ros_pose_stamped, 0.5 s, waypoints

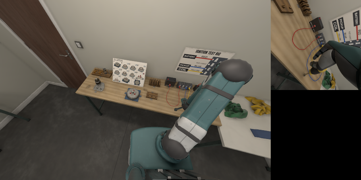R 391 -274 153, -9 -39 -92, 99 -17 -3, 3, tips 15 33 124, 16 59 125, 7 43 70. Base. Head 1 54. Camera 13 174 925, 59 1 -81, 2 -100 0
pose: {position: {x: 0.3909, y: -0.2740, z: 0.1534}, orientation: {x: 0.747, y: 0.633, z: -0.165, w: 0.122}}
gripper: {position: 0.0029}
thumb: {thumb_x: 0.0152, thumb_y: 0.0335, thumb_z: 0.1239}
index: {index_x: 0.0158, index_y: 0.0594, index_z: 0.1250}
middle: {middle_x: 0.0066, middle_y: 0.0434, middle_z: 0.0704}
base: {forward: 0.0000, left: 0.0000, turn_left: 0.000}
head: {pan: 0.017, tilt: 0.943}

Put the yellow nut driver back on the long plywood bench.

pose: {position: {x: 0.3904, y: -0.2668, z: 0.1609}, orientation: {x: 0.715, y: 0.661, z: -0.187, w: 0.129}}
gripper: {position: 0.0057}
thumb: {thumb_x: 0.0152, thumb_y: 0.0325, thumb_z: 0.1239}
index: {index_x: 0.0156, index_y: 0.0620, index_z: 0.1252}
middle: {middle_x: 0.0066, middle_y: 0.0434, middle_z: 0.0733}
base: {forward: -0.0001, left: 0.0000, turn_left: 0.000}
head: {pan: 0.015, tilt: 0.941}
